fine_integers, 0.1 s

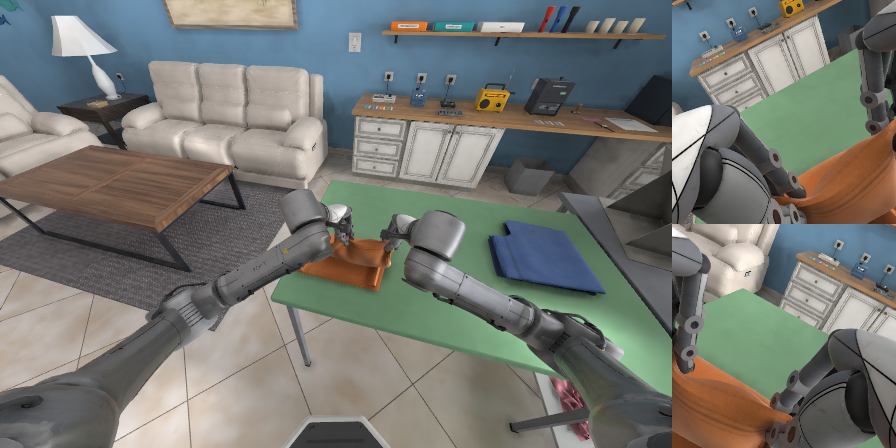R 557 -155 157, 14 20 -97, 98 -17 10, 0, tips 17 42 134, 26 57 137, 6 57 136, -11 52 131. L 588 -43 157, 2 -25 -97, -92 37 -11, 3, tips 16 -35 135, 26 -54 136, 7 -55 137, -11 -52 131. Base. Camera 138 -3 636, 73 -1 -69, -2 -100 0
55696,-15539,15707,-23267,-19752,-3640,0,1712,4209,13442,2586,5687,13655,567,5684,13619,-1145,5162,13129,58841,-4349,15701,16608,-24971,3298,337,1587,-3477,13498,2600,-5390,13566,667,-5477,13650,-1109,-5221,13112,0,0,0

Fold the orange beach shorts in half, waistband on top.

54297,-15106,13906,-23477,-20059,-4273,0,1911,5995,12733,2182,4177,13024,559,4928,13223,-1145,5229,13126,57456,-3905,13897,16649,-25176,4086,0,2174,-7700,11510,1879,-3098,12434,563,-4114,12923,-1106,-5182,13129,-11,2,0
